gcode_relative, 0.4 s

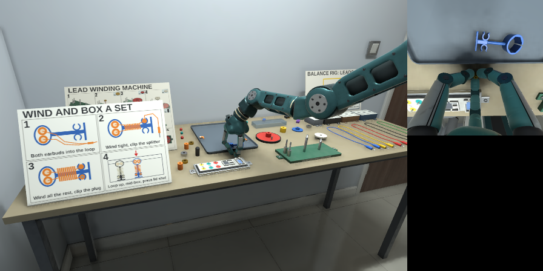R 590 265 15, 0 0 -100, -42 -91 0, 8, tips 0 -11 152, 11 6 152, -12 7 152. Base. Camera -240 555 468, 90 -17 -40, -18 -98 1

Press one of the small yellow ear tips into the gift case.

G91 G1 X0.1 Y0.2 Z1.7 A0.0 B0.0 C0.0 S0.0
